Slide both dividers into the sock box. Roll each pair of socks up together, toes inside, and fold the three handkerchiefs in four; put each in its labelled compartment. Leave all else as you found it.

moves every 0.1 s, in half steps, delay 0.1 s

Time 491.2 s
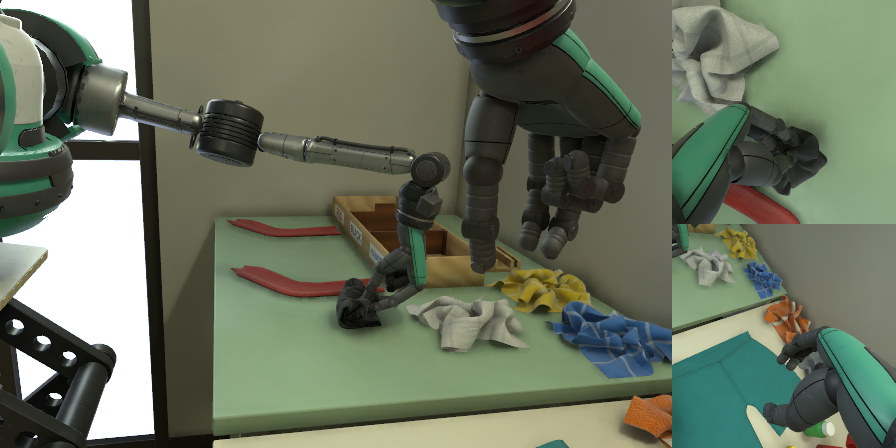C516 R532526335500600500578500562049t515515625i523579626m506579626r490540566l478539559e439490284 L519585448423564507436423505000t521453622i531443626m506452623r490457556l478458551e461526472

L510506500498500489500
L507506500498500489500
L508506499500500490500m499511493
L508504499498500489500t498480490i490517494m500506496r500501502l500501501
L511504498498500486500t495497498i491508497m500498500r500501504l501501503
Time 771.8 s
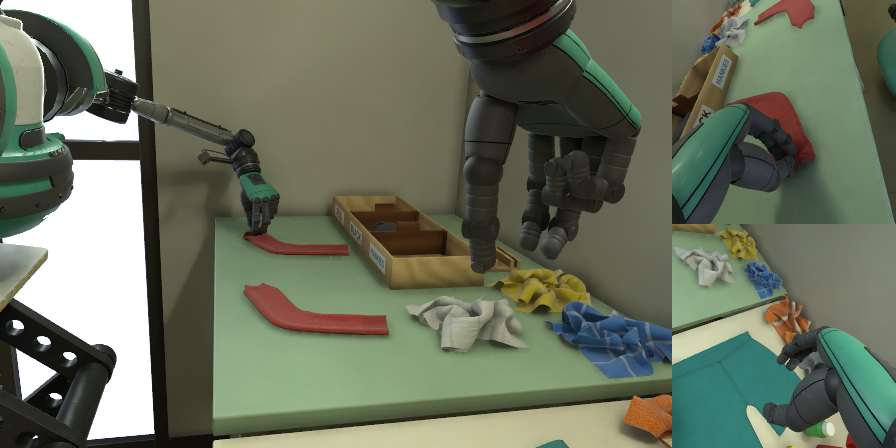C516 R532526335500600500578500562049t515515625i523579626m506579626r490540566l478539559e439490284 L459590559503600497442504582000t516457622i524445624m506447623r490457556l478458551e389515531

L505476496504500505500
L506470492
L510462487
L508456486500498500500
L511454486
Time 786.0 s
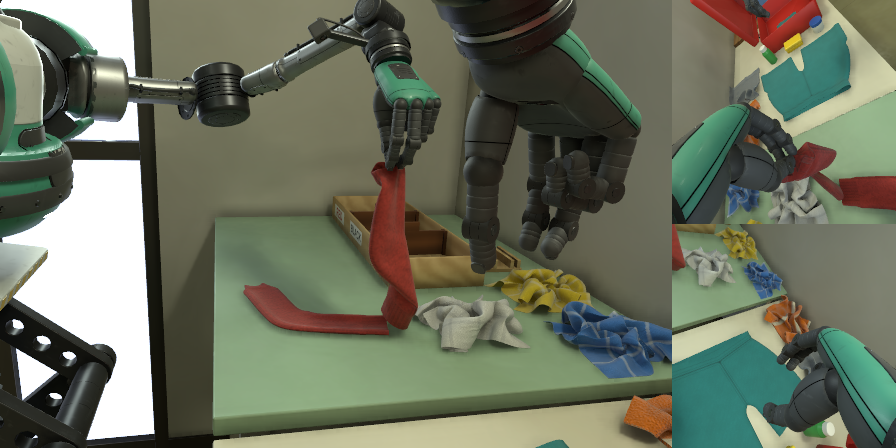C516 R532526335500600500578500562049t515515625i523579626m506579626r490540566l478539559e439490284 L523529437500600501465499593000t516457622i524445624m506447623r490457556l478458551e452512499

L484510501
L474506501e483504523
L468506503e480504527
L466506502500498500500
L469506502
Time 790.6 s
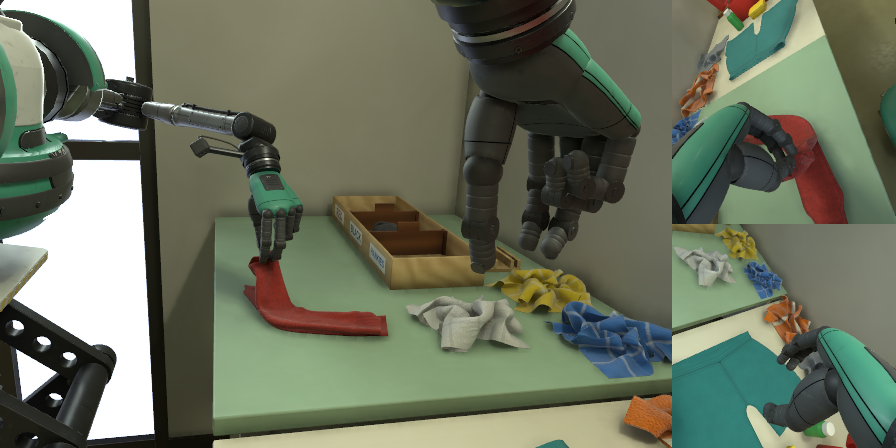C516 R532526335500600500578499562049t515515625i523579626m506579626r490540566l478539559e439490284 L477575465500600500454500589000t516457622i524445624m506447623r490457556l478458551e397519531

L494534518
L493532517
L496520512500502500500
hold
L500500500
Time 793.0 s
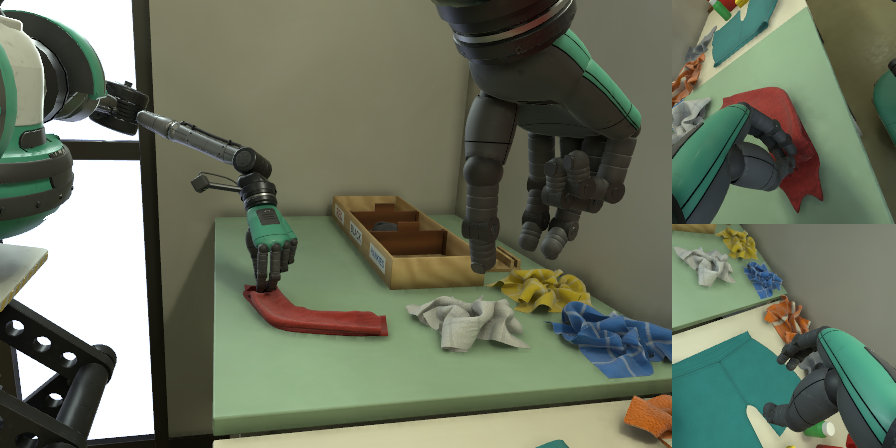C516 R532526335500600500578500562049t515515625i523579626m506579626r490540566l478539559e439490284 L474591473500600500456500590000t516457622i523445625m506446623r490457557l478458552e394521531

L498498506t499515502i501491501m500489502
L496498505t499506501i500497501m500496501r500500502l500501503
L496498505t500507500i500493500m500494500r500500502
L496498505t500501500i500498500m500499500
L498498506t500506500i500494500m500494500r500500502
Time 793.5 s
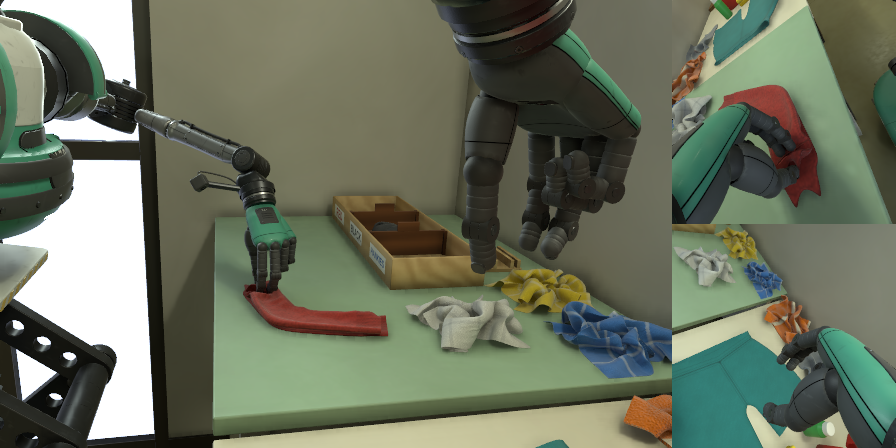C516 R532526335500600500578500562049t515515625i523579626m506579626r490540566l478539559e439490284 L474591474500600500455500589018t515470624i524437626m506437626r490459563l479461559e393520531

L498498506t500502500i500498500m500498500r500500502
L498498506t500506500i500494500m500494500
L496494505t500502500i500499500m500499500r500501501
L496488505t500506500i500495500m500495500r500501501
L496482505t500502500i500498500m500498500
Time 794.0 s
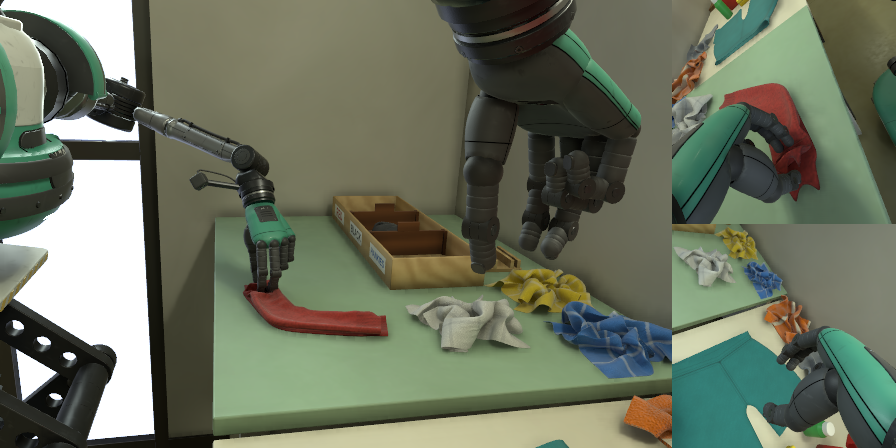C516 R532526335500600500578500562049t515515625i523579626m506579626r490540566l478539559e439490284 L473590476500600500455500589030t515476624i524430626m506430626r490459565l479461559e392519531

L498478503t500505500i500494500m500495500
L498476503t500502500i500498500m500498500
L499474502t500505500i500495500m500495500
L500476503
L499486502
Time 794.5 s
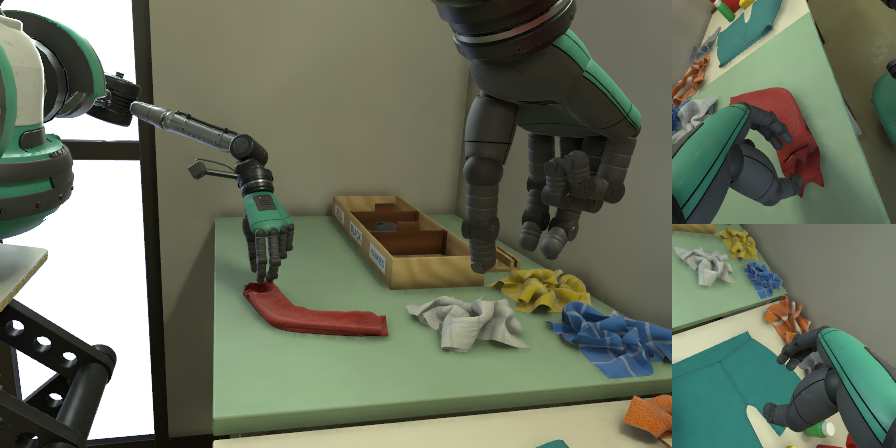C516 R532526335500600500578500562049t515515625i523579626m506579626r490540566l478539559e439490284 L473585476500600500455500589040t515481624i524425626m506425626r490460566l479461559e390517531

hold
hold
L500500500
hold
L499502502498500499500t500502500i500499500m500499500
L499510504496500499500
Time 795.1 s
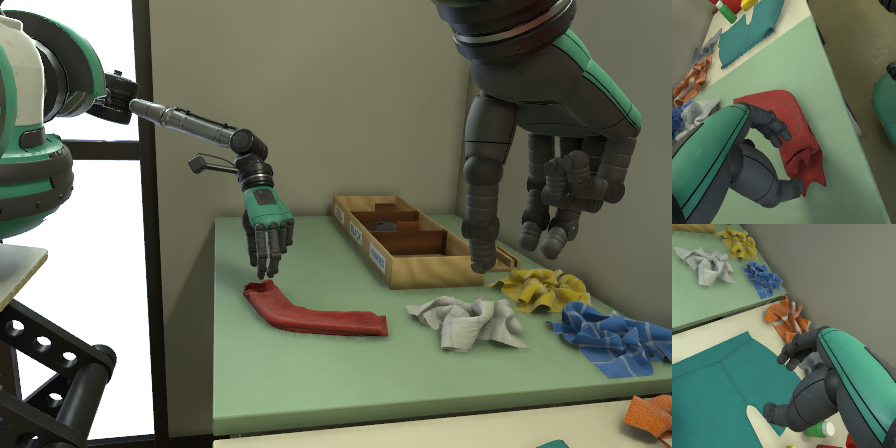C516 R532526335500600500578500562049t515515625i523579626m506579626r490540566l478539559e439490284 L472583477500600500455500589046t515483624i524423626m506423626r490460566l479461559e390516531

L498518506494500498500t500504500i500497500m500497500
L496520505494500498500
L495520506495500496500t500504500i500496500m500496500
L495520506494500498500i500497500m500497500
L496518505
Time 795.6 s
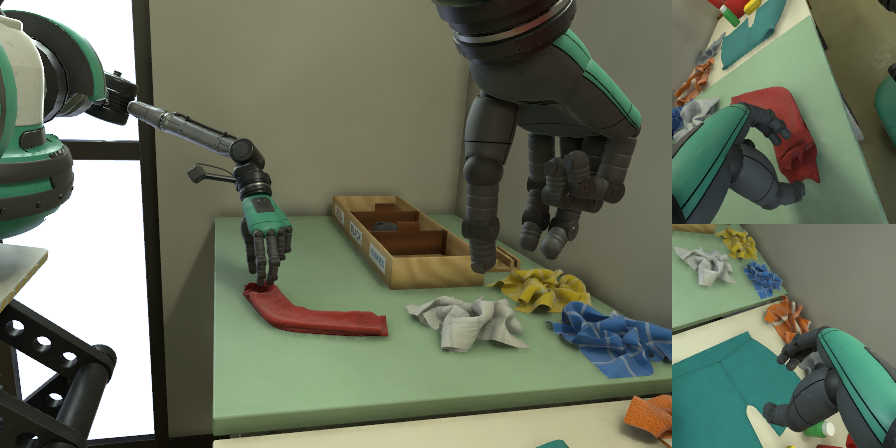C516 R532526335500600500578500562049t515515625i523579626m506579626r490540566l478539559e439490284 L472588478502600496455505589055t514488624i524418626m506418626r490460566l479461559e389516531

L499516502i500499500
L500514500m500499500
L500512500
L500510500
hold
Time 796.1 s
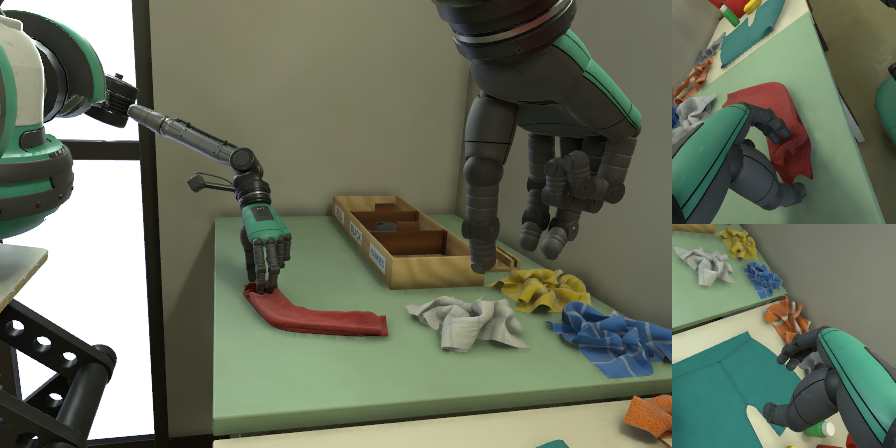C516 R532526335500600500578500562049t515515625i523579626m506579626r490540566l478539559e439490284 L472592478502600494455506589057t514489624i524417626m506417626r490460566l479461559e389517531

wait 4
L498502499
hold
L500502500
L500502500t501501500
hold
hold
L500504500498502499500t501498500i500501500m500501500
L500502497500502497500t501492500i500503500m500504499r500500499l500500499
L501502496t501485499i499507500m500507499r500500497l501500497
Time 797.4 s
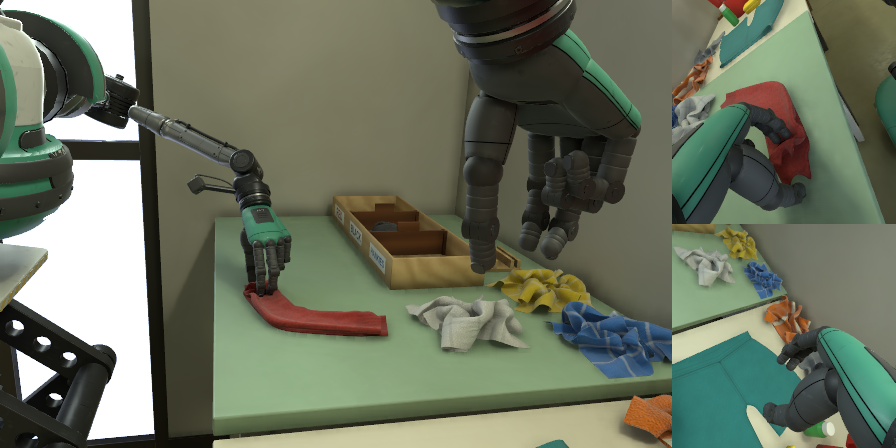C516 R532526335500600500578500562049t515515625i523579626m506579626r490540566l478539559e439490284 L472592478502600494456506589058t515490624i524417626m506417626r490460566l479461559e389518531

L502504494t501475496i499512498m500511497
L504502495t501478496i499512498m500512498r500500497l501499497
L504500495t499508501i501499500m500499501r500500502l500500502
L502500494t499510503i501497501m500496502r500500503l500500503
L502502494t499513503m500496502r500500502l500500502
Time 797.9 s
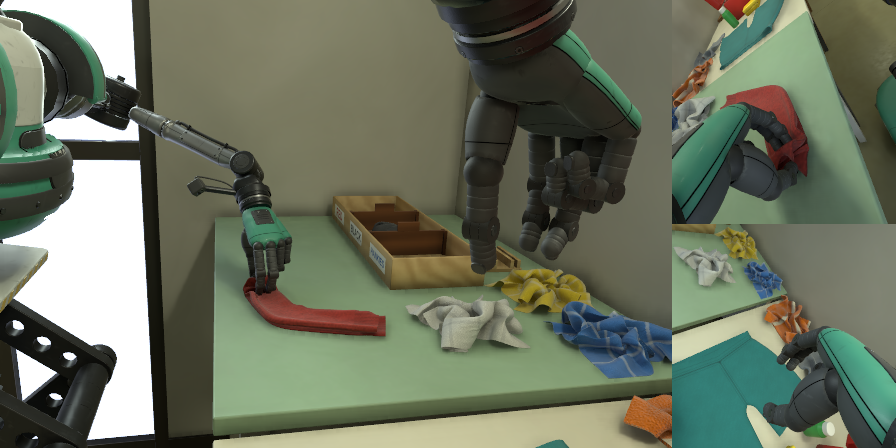C516 R532526335500600500578500562049t515515625i523579626m506579626r490540566l478539559e439490284 L472592477503600494456507590024t516468622i523429624m506429623r490460563l479461556e390518531

L501502496t500501500m500500501r500500501l500500501
L502504497t501495499i500503500m500504500r500500499l500500499
L504502495t501487497i499507499m500507498r500500497l500500498
L502502494t502480495i499510498m500510497
L502502494t502477492i499513497m499512496r500500497l501499497
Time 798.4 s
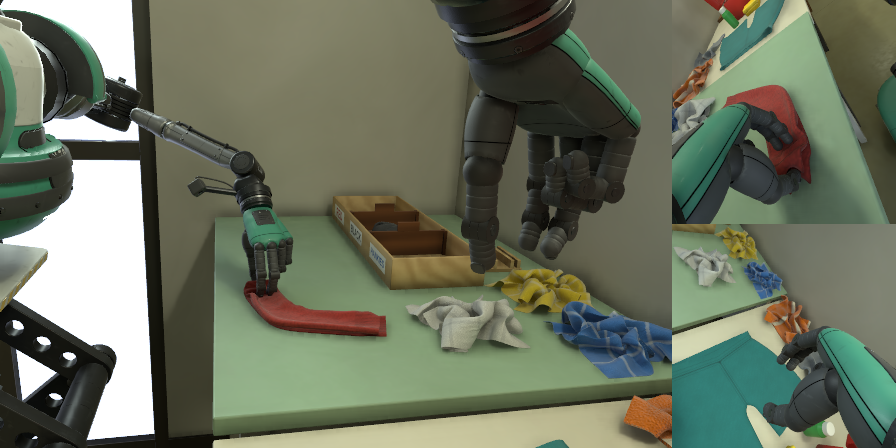C516 R532526335500600500578499562049t515515625i523579626m506579626r490540566l478539559e439490284 L473592476503600494456507590028t516472623i524429625m506429625r490460564l479461558e391519531

L502502494i499510498m499509498r500500497
Lt501489497i499508499m500507499l501499498
L502500497t500494499r500500497l500500498
L504502495t501492497i499508498m500506498l500500498
L502502494t501493498i500507498m500505499r499499497l500500498
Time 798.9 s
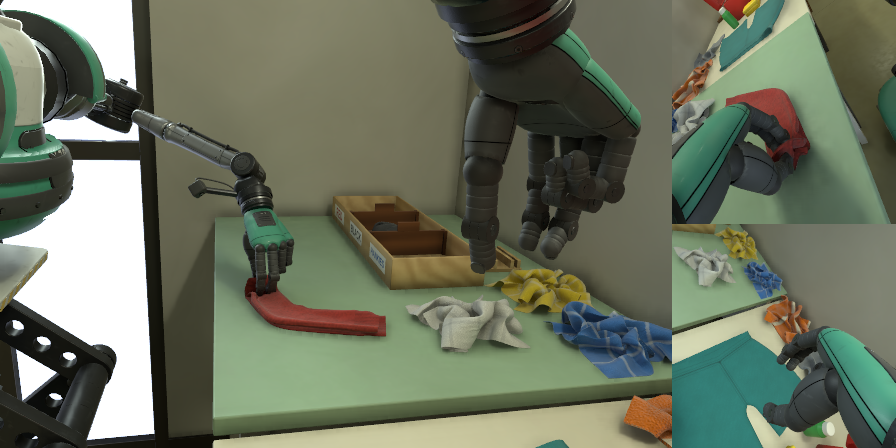C516 R532525335500600500578499562049t515515625i523579626m506579626r490540566l478539559e439490284 L473593474503600494456507590001t517455619i523438624m506440622r491460560l479460554e391520531

L502502494i500507499m500505499l500499498
L502502494
L504502495t501486494i499509497m499508497r500499499l500499499
L502502494i499509497r500498499
L502502494t501484493i498510497m499508497l500499499
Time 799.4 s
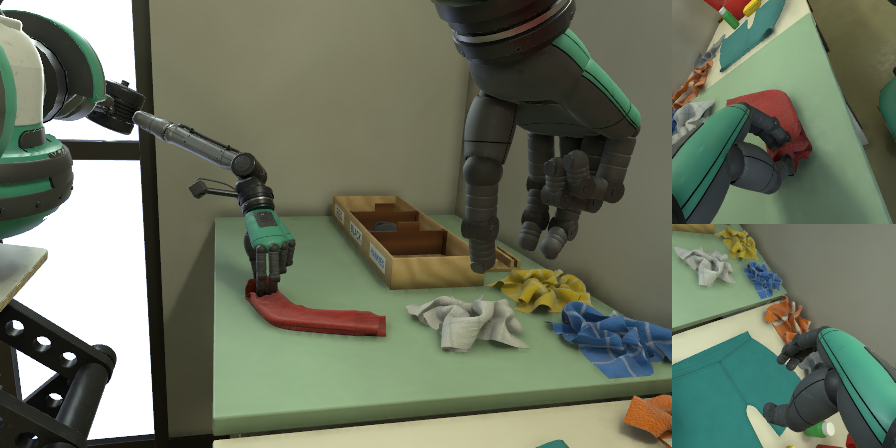C516 R532525335500600500578499562049t515515625i523579626m506579626r490540566l478539559e439490284 L474593473503600494456507590000t517456621i523441624m506442623r490459557l478459552e392521531

L502502494t501483493
L502502494i498510496m500508497
L504502495t502482492i498511496
Lm500509497
L501502498t502481491i498512496m500509496
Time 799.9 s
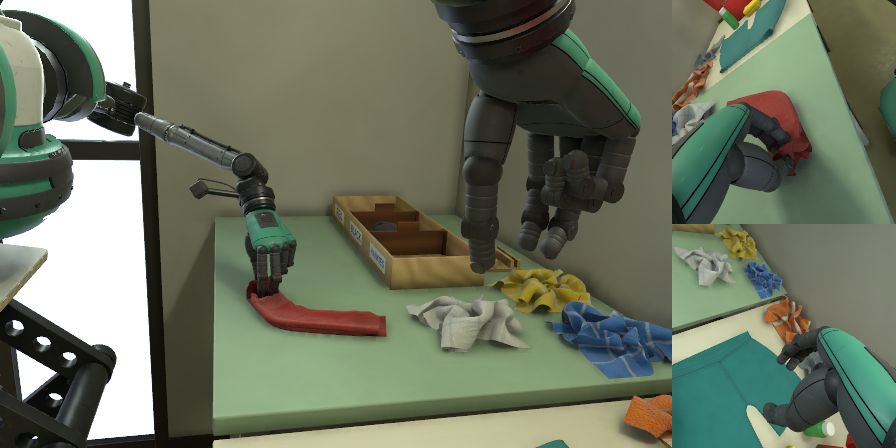C516 R532526335500600500578499562049t515515625i523579626m506579626r490540566l478539559e439490284 L475592472503600494456507590000t516456621i523441624m505444623r490457556l478458551e393521531

hold
hold
L501494496506500505500i499513495
L502484494514500508500m500509495
L504476491518500509500i498513495
L504472491518500509500t501480491
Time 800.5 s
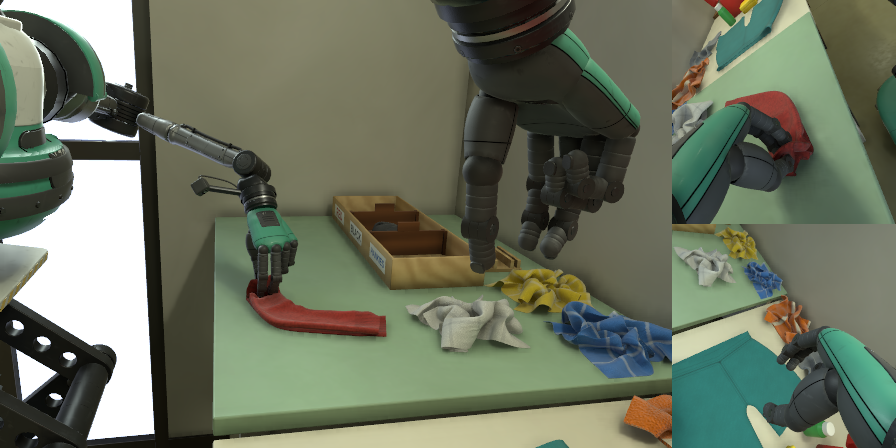C516 R532526335500600500578500562049t515515625i523579626m506579626r490540566l478539559e439490284 L475591471500600498456502590000t517456621i524442625m506444623r490457556l478458551e395522530

L506478489523500512500
L506486485529500514500
L507492483533500517500m499510496
L507492483534500515500
L509492484535500516500
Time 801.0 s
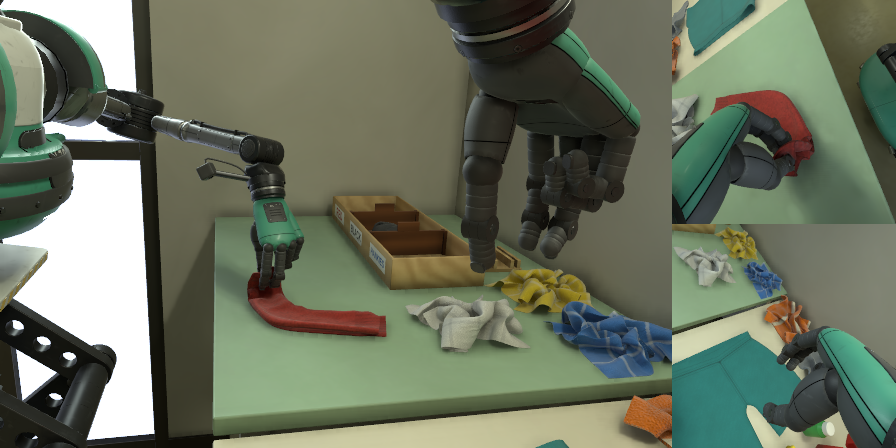C516 R532525335500600500578500562049t515515625i523579626m506579626r490540566l478539559e439490284 L476587469490598520457478588000t517455622i524441625m506444624r490457556l478458551e405526528

L509492484534500515500t502480490i498514495
L509496484531500515500
L509500484529500514500m500509495
L507504483528500513500t501479490
L506504485528500513500
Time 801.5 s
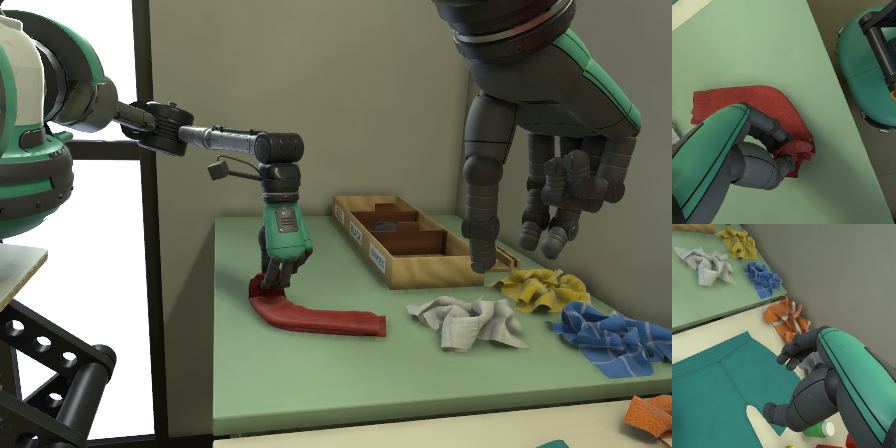C516 R532526335500600500578500562049t515515625i523579626m506579626r490540566l478539559e439490284 L478585466477586545462449577000t517456622i524442625m505446623r490457556l478458551e421531521

L506504485528500513500
L506504485528500513500m500509496
L507506483524500511500
L507508483520500510500
L506510485518502509500t501478489m500509495
